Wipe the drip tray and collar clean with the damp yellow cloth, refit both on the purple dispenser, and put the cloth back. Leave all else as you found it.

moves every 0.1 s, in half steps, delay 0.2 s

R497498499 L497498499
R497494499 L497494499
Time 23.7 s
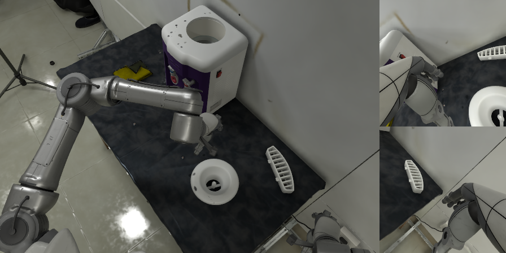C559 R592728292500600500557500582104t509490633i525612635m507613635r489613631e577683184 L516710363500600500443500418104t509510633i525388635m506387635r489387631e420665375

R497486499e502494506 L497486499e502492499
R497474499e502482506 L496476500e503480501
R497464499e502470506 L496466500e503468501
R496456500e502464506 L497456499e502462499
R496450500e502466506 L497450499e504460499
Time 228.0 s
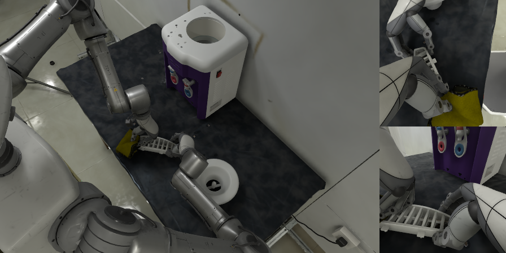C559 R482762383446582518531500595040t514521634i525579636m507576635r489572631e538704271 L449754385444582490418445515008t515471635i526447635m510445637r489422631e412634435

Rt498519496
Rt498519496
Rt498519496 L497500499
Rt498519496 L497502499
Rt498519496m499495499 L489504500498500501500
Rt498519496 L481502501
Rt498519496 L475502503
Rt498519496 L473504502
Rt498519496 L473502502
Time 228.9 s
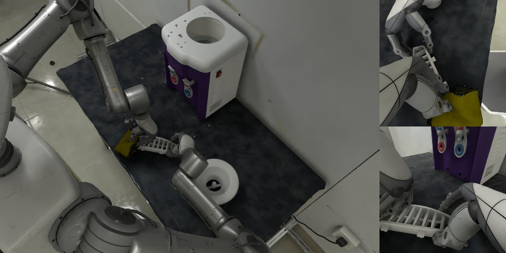C559 R482762383446582518531500595040t514521634i525579636m506576635r489572631e538704271 L447754385444582489418446516008t515471635i526447635m510445637r489422631e409635437

Rt498519496 L473504502r499498501
Rt498519496 L474504504r499497501
Rt498519496 L474504504r499496501
Rt498519496 L486504501
Rt498519496 L497506499499500503500
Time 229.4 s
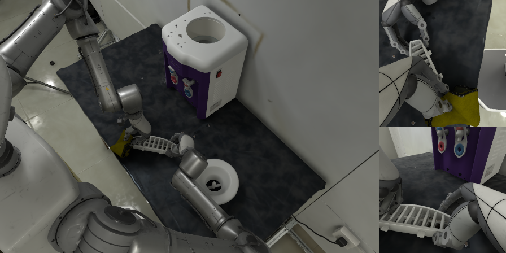C559 R482762383445582518531500595040t514521634i525579636m506576635r489572631e538704271 L441754386444582490417446516008t515471635i526447635m510445637r488420632e404636439

Rt498519496 L507506497r500501500
Rt498519496 L514506497
Rt498519496 L516504496
Rt498519496 L516502496i493520490
Rt498519496 L516502496
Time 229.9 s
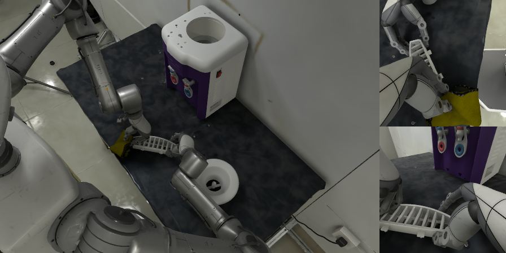C559 R482762383446582518531500595040t514521634i525579636m506576635r489572631e538703271 L443755385444582489418446516008t515471635i526448635m509445636r489425631e406636438

Rt498519496 L517502495
Rt498519496r499498499 L514502497
Rt498519496
Rt498519496 L500502500
Rt498519496
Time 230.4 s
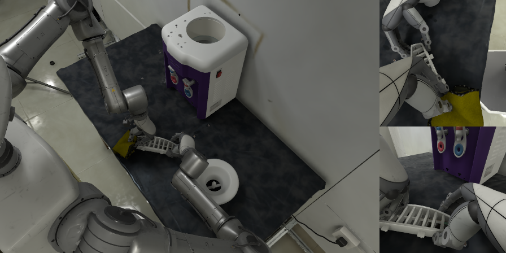C559 R483762383446582518531500595040t514521634i525579636m506576635r488572631e538703271 L447755385443582489418445516008t515471635i526448635m509445636r489427630e410636437

Rt498519496
Rt498519496r500499500
Rt497519496 L499502498
Rt497519496 L504502499
Rt497519496 L506504498500502500500
Rt497519496 L507502497
Rt497519496 L506502498
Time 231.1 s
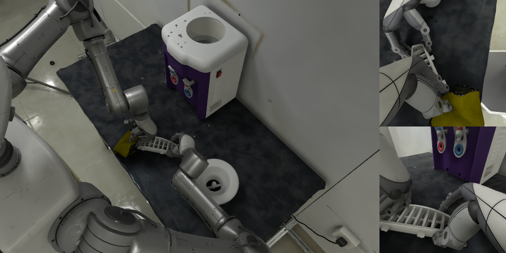C559 R483762383446582518531500595040t514521634i525579636m506576635r488572631e538703271 L448755385443582490418445516008t515471635i526448635m509445636r489426630e411636436

Rt497519496 L502502499499500498500
Rt497519496
Rt497519496
Rt497519496
Rt497519495m501495498
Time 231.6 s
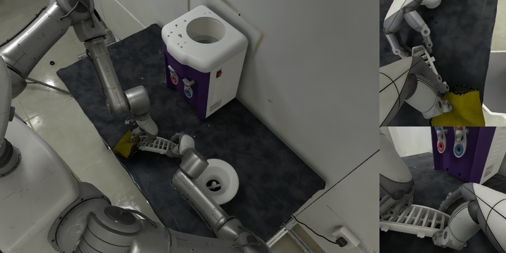C559 R483762383446582518531500595040t514521634i525579636m507576635r488572631e538703271 L449755384444582490417446516008t515471635i526448635m509445636r489426630e411636436

Rt497519495
Rt497519496
Rt497519496 L497498499500500500500t506468490i496512495m497506498r500499501
Rt497519496 L496484500t503476494i497509497m497508497r500502501
Rt497519496 L494464500t505463487i494515493m497512494r500506501
Rt497519496 L466462512493498494500t506454481i492519491m497515492r500510500
Rt497519496 L426472525485496484500t506454481r500511500
Rt497519496r501498500 L403486532481494480500t506454481i494519490r500511500
Rt497519496 L400494531482494481500t506455481r500510500
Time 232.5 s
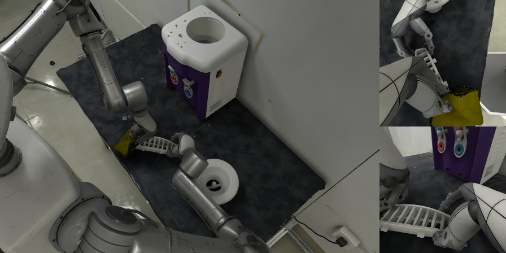C559 R483762383445582518531500595040t514521634i525579636m507576635r488572631e538704271 L444749386447584487415449517008t515471636i525449635m510445637r489434632e396632441

Rt497519496 L419498524485494484500t506455481r500510500
Rt497519496r500497499 L442500517489496489500t506456481
Rt497519496 L466500507493498494500t505461485i494520491m496514493e459494499
Rt497519496 L487500501t504469490i496516493m496512494e491494499
Rt497519496r500498500 Lt503473491i496514494m496511494r500501499e506496500
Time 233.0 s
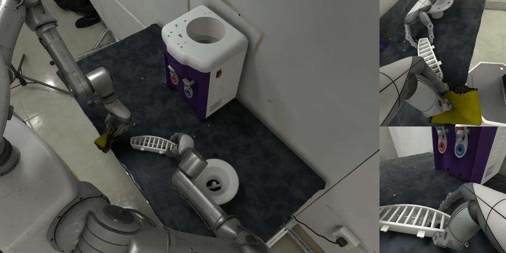C559 R482762383446582518531500595040t514521634i525579636m507576635r489572631e538703271 L423748393462588473408466518008t515469636i526445636m510444638r489448632e365634445

Rt497519496 Lt504467489i494513494m497512493
Rt497519496 Lt505465488m498513493
Rt497519496 Lt503472492i494511495m498511495
Rt497519496 Lt503473492
Rt497519496 L501498497t504469490i495515494m499512494
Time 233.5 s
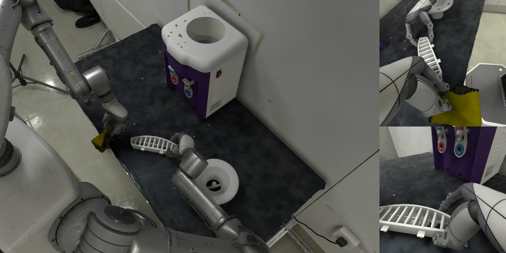C559 R482762383446582518531500595040t514521634i525579636m507576635r489572632e538704271 L423748393462588472408466518009t515469636i528446636m507443638r489448632e365633445

Rt497519496 Lt504466488i496518492m500514493
Rt497519496r500498499 Lt505464487i494518492
Rt497519496 Lt504468489i495515493m499513493
Rt497519496 Lt503474492i498513495m497511495
Rt497519496m499495499 Lt503473492
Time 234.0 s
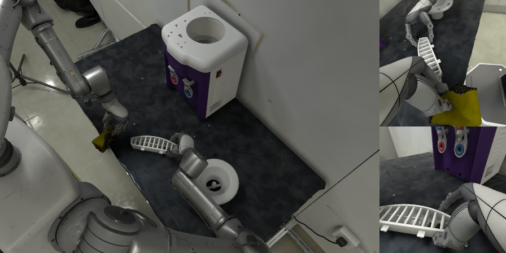C559 R482762383446582518531500595040t514521634i525579636m507576635r489572631e538704271 L424748393462588472408466518008t515469636i525446636m509444638r489448632e366633445

Rt497519496 Lt504469490i493513495m498512494
Rt497519496 Lt503472492i496513495m500512494
Rt497519496 Lt504469490i495514494
Rt497519496 Lt503472491i495512495m498511494
Rt497519496 Lt503474492
